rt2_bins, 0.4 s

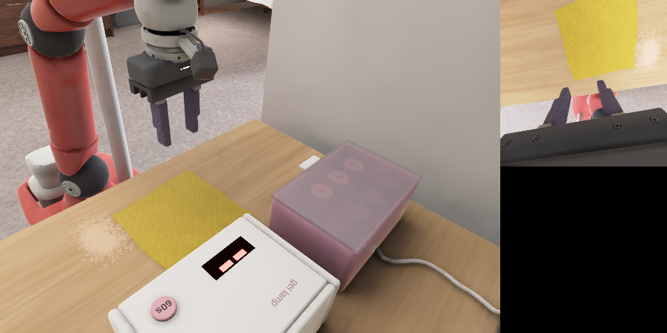R 426 46 873, 0 1 -100, 6 -100 -1, 44. Camera 788 -204 1147, -51 60 -62, 73 68 7

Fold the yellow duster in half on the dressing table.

0 138 108 123 128 127 130 153
